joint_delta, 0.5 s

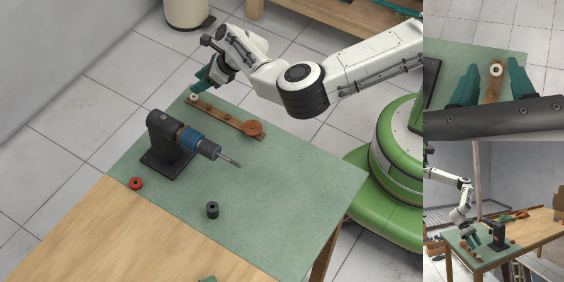R joints 33 75 107 86 -32 -53 105, 486 -603 95, 23 -63 -74, -94 -35 0, 44. Torso joints 521. Base. Camera 1308 82 1256, -47 -37 -80, -58 82 -4

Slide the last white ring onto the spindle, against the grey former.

R521470505429508545514495
